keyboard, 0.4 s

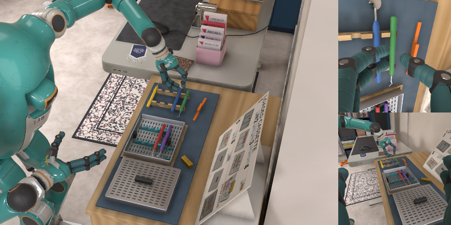R -255 1064 1009, 52 7 85, 85 1 -52, 126, tips 0 -75 146, 12 74 147, -12 74 147. L 37 1281 1542, 44 89 -11, 86 -46 -25, 13, tips 0 16 146, 12 -15 147, -12 -15 147. Base. Camera 2110, 0 68 73, 100 0 0

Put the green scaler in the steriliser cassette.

L> d16 f21 s14 i5 j21
